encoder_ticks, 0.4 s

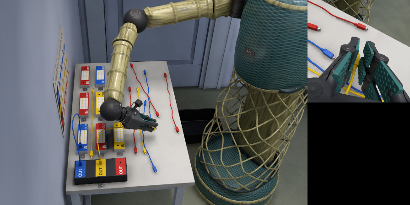R joints 86 25 75 73 135 98 -120, 714 -43 84, -75 19 -63, 26 97 -1, 11. Torso joints 714. Camera 1385 810 1219, -46 -58 -68, -81 59 4
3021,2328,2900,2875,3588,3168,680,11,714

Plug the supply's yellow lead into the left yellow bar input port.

3123,2380,2860,3026,3372,2977,782,0,714
